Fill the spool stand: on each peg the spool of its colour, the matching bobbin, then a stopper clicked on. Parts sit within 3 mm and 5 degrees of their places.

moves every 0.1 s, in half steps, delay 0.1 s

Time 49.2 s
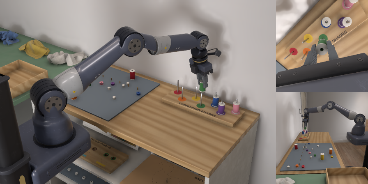C530 R568716638515599508549500413028e487640592

hold
hold
R499506498
R499514498
R497516497
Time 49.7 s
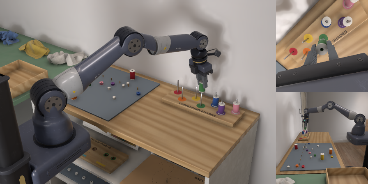C530 R568717638515599508549500413028e487641592

R497512497
R499512498
R500516500
R497526500
R497536500
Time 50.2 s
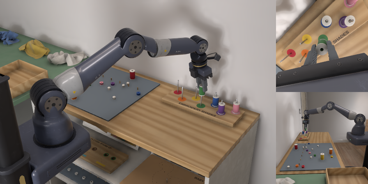C530 R568723638515599508549500413028e488643593

R499544498
R499546498
R499542498
R499536498
R499526498
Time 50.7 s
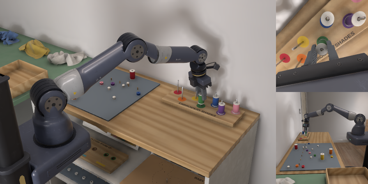C530 R568734638515599508549500413028e490648593

R499516498
hold
hold
R497500500500500500513
hold
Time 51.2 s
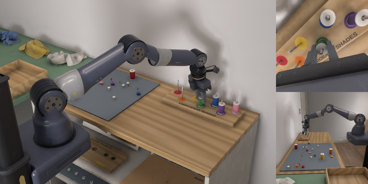C530 R568737638515599508549500413028e490650594

hold
hold
R499496498
R499492498
R499484498
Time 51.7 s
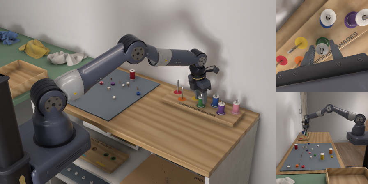C530 R568737638515599508549500413041e490650594

R499468498
R497452500
R487444503502498499500
R472440508502494499500
R445452518500490500500
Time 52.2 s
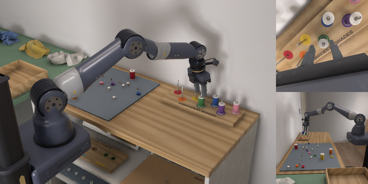C530 R565725639516598509551500414041e487640593

R420464529500484500500
R405478534500480500500
R397482536502480499500
R395490537502480499500
R395492537500480500500
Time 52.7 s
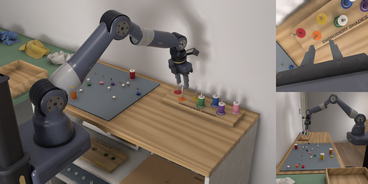C530 R540719648515598512564500424041e472622595

R395494537501478502500
R397496536501478502500
R395498534502480499500
R397498536502480499500
R395498537500478500500
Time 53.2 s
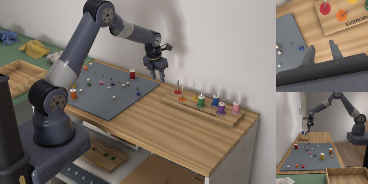C530 R512718658513598516578500438041e458612598

R397502536501480502500
R398502535503480500500
R397502536502480499500
R397504536500480500500
R397506536501478502500
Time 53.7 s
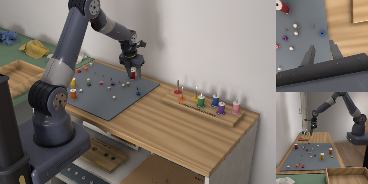C530 R484719667510598518589499454041e445607602

R397506536503478500500
R395506534503480500500
R394506536501480502500
R395508534501478502500
R398510535503478500500
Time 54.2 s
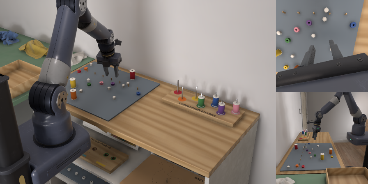C530 R455722677506598521596500472041e433606607

R398510535503480500500
R397510536500480500500
R397512536500480500500
R398514535501480502500
R401514532503480500500
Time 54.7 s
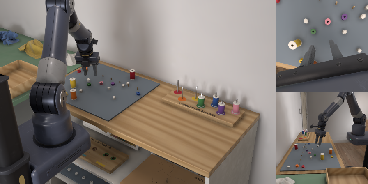C530 R428725687503597523600500491041e421609613

R408516531503480500500
R420518526501484502500
R440518520501488502500
R461514513501492502500
R480510504
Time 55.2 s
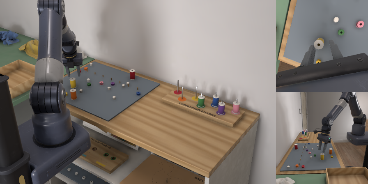C530 R409730693499597524600500504041e412615619

R493506501501498502500
hold
hold
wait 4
R503498497
hold
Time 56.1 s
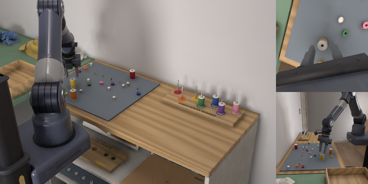C530 R408731694499597524600500505041e412615619

hold
hold
R499506498
R497514497
R497522497
R500528497
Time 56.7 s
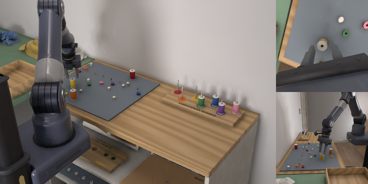C530 R408733694499597524600500505041e412616620

R502528499
R500524497
R500516497
R502506499
hold
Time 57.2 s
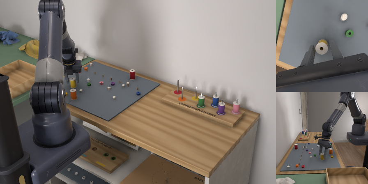C530 R408740693499597524600500505041e411620623

hold
R500498497500500500483
hold
hold
hold
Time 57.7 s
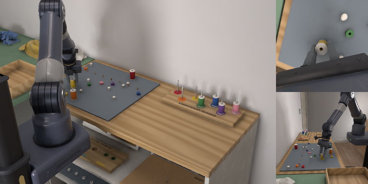C530 R408740693499597524600500505028e412620623

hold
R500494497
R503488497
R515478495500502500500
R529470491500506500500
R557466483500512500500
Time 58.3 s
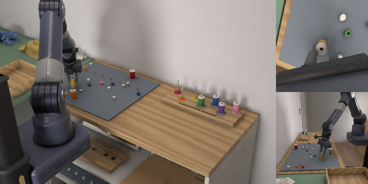C530 R409738693499597524600500504028e412619622

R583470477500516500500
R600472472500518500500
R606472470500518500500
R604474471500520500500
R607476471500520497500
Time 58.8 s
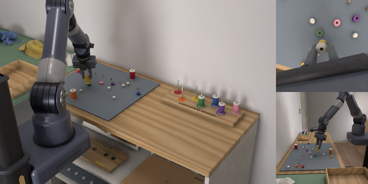C530 R433729687502597524599501488028e425611614

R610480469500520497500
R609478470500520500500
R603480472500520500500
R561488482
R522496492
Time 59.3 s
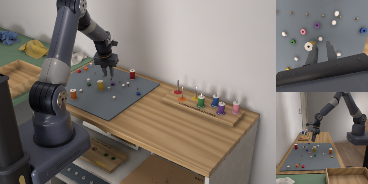C530 R461724680507597523596500471024e436609609

hold
R499498498500500500517
R496498498
R492500499
R475504505502496499500
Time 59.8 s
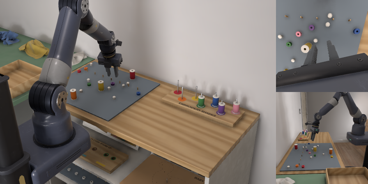C530 R462724680507597523596500471034e436609609

R458508510502494499500
R442514513502494499500
R438520514503492500500
R449522512
R467522507500496500500
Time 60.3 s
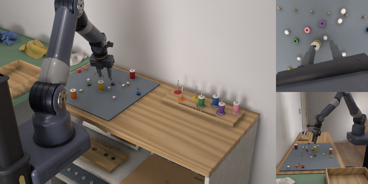C530 R448728684506597525597500476041e430611613

R481516503
R494508500
R500502497
hold
hold
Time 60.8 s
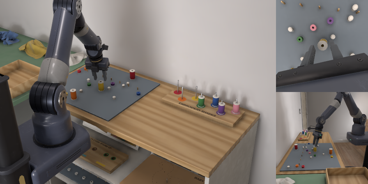C530 R445731684506597525597500477041e429612614

R500504497
R500512497
R500522497
R500528497
R500528497
R500524497
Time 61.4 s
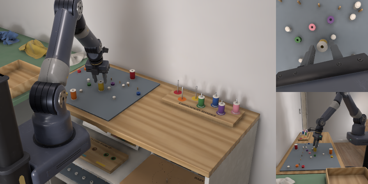C530 R445737684506597525597500477041e430615617

R502514499
R500506497
hold
R500500497
R502498499501500502483
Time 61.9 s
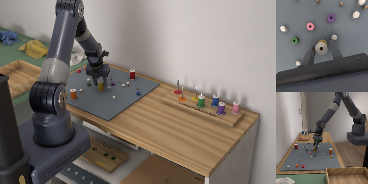C530 R445740684506597525597500477041e430617619

hold
hold
hold
hold
R500494497
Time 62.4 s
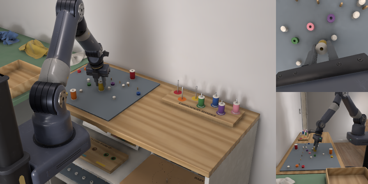C530 R445740684505597525597501477027e431617618

R502486496
R512470495500502500500
R528454492500504500500
R555448484500510500500
R580452476500514500500
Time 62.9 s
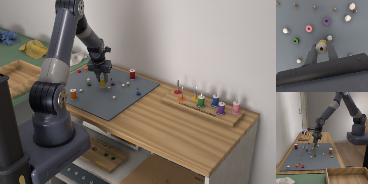C530 R449732683506597525597501475027e431614615

R596458473500516500500
R603462472499518498500
R604466471500520497500
R603472470502520499500
R607474469500520500500
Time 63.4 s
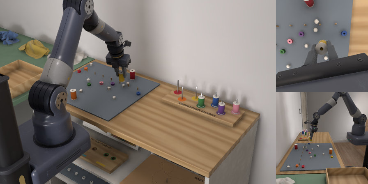C530 R479722676511597524591500458027e443609606

R606478470500518500500
R607480471499520498500
R606482470499520498500
R606482470500520500500
R607484469502518499500
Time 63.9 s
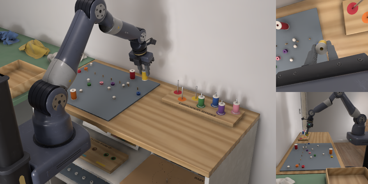C530 R508717669514597521581500442027e456613602

R606486470502518499500
R606488470500520500500
R606488470499520498500
R606490470500520497500
R606492470502520499500
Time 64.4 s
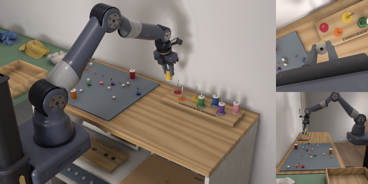C530 R537714662518597518570500428027e469622600

R606496470500518500500
R596500473500516500500
R586504474500516497500
R565506481500514497500
R542508488500508500500
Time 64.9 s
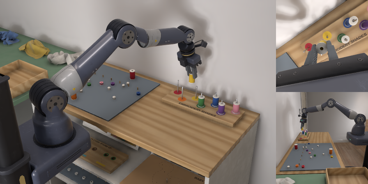C530 R561714655521597515558500419027e482638599

R520508493500504500500
R507506496
hold
hold
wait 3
R496498501
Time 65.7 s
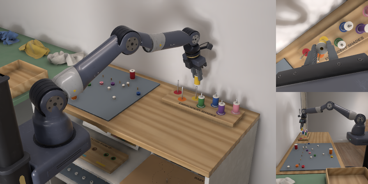C530 R564716655521597515557500418027e484642599

hold
hold
hold
R499504496
R499510496
R499512498
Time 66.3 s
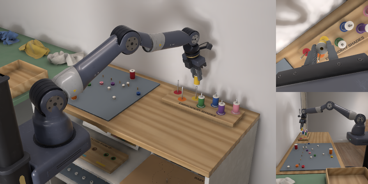C530 R564717655521597514557500418027e484642599

R499512498
R499512498
R499516498
R499526498
R499536498
